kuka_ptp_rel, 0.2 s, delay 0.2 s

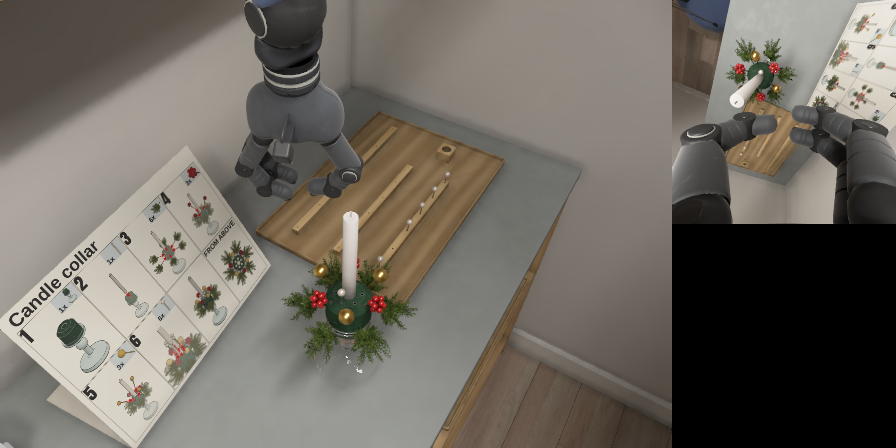R joints 115 33 -120 110 -72 10 140, 739 -195 391, 5 -8 -100, 92 40 1, 15, tips 0 -20 159, 15 18 160, -15 18 160. Torso joints 919. Base. Camera 400 226 898, 38 -57 -73, -83 -56 0

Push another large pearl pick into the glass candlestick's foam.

PTP_REL {A1 -1.69, A2 5.02, A3 -2.00, A4 0.82, A5 3.74, A6 -4.55, A7 -5.39}
SET_torso({t1 1.1})
